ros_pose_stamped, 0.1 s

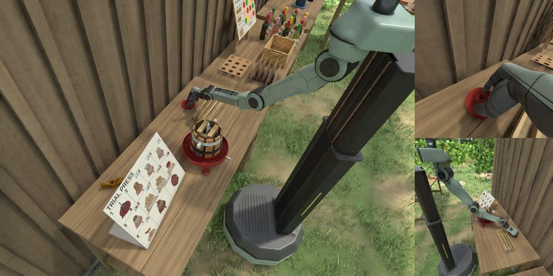R 638 -468 28, 47 3 -88, 13 -99 3, 20, tips 21 29 149, 20 84 151, 8 53 89, -13 48 79. Base. Camera 518 817 1158, -2 -66 -75, -99 -7 8
pose: {position: {x: 0.6375, y: -0.4678, z: 0.0280}, orientation: {x: 0.967, y: 0.066, z: 0.245, w: 0.001}}
gripper: {position: 0.0196}
thumb: {thumb_x: 0.0213, thumb_y: 0.0294, thumb_z: 0.1494}
index: {index_x: 0.0198, index_y: 0.0838, index_z: 0.1506}
middle: {middle_x: 0.0082, middle_y: 0.0525, middle_z: 0.0893}
ring: {ring_x: -0.0134, ring_y: 0.0483, ring_z: 0.0793}
base: {forward: 0.0000, left: 0.0000, turn_left: 0.000}

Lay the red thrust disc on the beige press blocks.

pose: {position: {x: 0.6370, y: -0.4670, z: 0.0258}, orientation: {x: 0.968, y: 0.066, z: 0.244, w: 0.002}}
gripper: {position: 0.0020}
thumb: {thumb_x: 0.0192, thumb_y: 0.0345, thumb_z: 0.1483}
index: {index_x: 0.0208, index_y: 0.0781, index_z: 0.1496}
middle: {middle_x: 0.0081, middle_y: 0.0522, middle_z: 0.0890}
ring: {ring_x: -0.0133, ring_y: 0.0482, ring_z: 0.0791}
